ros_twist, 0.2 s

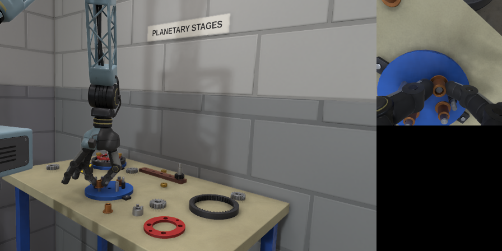R 522 -21 54, -2 4 -100, -25 97 4, 13, tips 0 -19 175, 30 100 175, 0 17 178, -30 95 176. Base. Camera -239 -569 348, 94 31 -11, 32 -95 5

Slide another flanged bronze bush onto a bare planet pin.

twist: {linear: {x: 0.000, y: 0.002, z: -0.025}, angular: {x: 0.00, y: 0.00, z: 0.00}}
gripper: {position: 0.000}
thumb: {thumb_x: 0.000, thumb_y: 0.000, thumb_z: 0.000}
index: {index_x: 0.000, index_y: 0.000, index_z: 0.000}
middle: {middle_x: 0.000, middle_y: 0.000, middle_z: 0.000}
ring: {ring_x: 0.000, ring_y: 0.000, ring_z: 0.000}
cmd_vel: {linear: {x: 0.000, y: 0.000}, angular: {z: 0.00}}
